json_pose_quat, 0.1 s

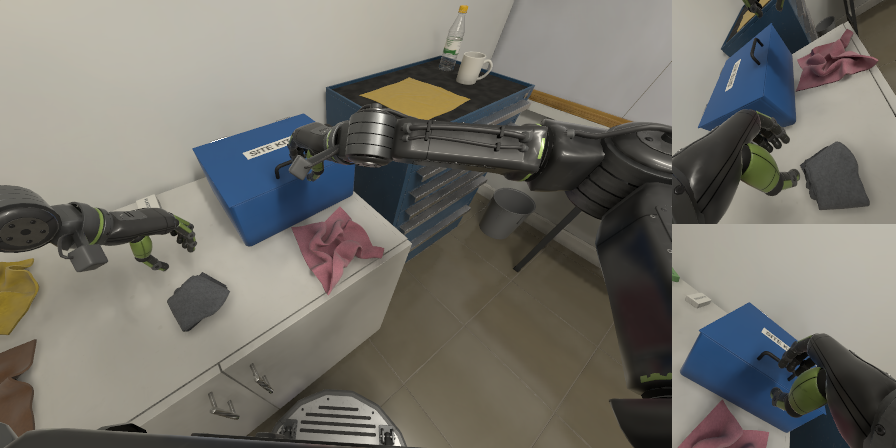R 538 92 247, 29 23 -93, 70 60 37, 32, tips 16 27 123, 21 73 124, 4 76 125, -13 75 122, -28 77 110. L 369 338 153, 0 0 -100, -87 50 0, 40, tips 15 -19 124, 21 -74 125, 4 -74 125, -13 -75 122, -27 -77 109. Base. Head 3 49. Camera 100 6 574, 66 3 -75, 5 -100 0
{"right": {"position": [0.538, 0.092, 0.247], "rotation": [0.084, 0.411, 0.892, 0.169], "gripper": 0.032, "thumb": [0.016, 0.027, 0.123], "index": [0.021, 0.073, 0.124], "middle": [0.004, 0.076, 0.125], "ring": [-0.013, 0.075, 0.122], "little": [-0.028, 0.077, 0.110]}, "left": {"position": [0.369, 0.338, 0.153], "rotation": [0.002, -0.499, 0.866, 0.002], "gripper": 0.040, "thumb": [0.015, -0.019, 0.124], "index": [0.021, -0.074, 0.125], "middle": [0.004, -0.074, 0.125], "ring": [-0.013, -0.075, 0.122], "little": [-0.027, -0.077, 0.109]}, "base": [0.000, 0.000, 0.000], "head": [0.049, 0.850]}

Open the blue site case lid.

{"right": {"position": [0.564, 0.112, 0.245], "rotation": [0.102, 0.413, 0.880, 0.209], "gripper": 0.036, "thumb": [0.015, 0.023, 0.124], "index": [0.021, 0.073, 0.125], "middle": [0.004, 0.074, 0.125], "ring": [-0.013, 0.074, 0.122], "little": [-0.028, 0.075, 0.110]}, "left": {"rotation": [0.002, -0.499, 0.867, 0.002], "index": [0.021, -0.073, 0.125], "middle": [0.004, -0.073, 0.125], "ring": [-0.013, -0.074, 0.122], "little": [-0.027, -0.076, 0.109]}, "head": [0.048, 0.850]}
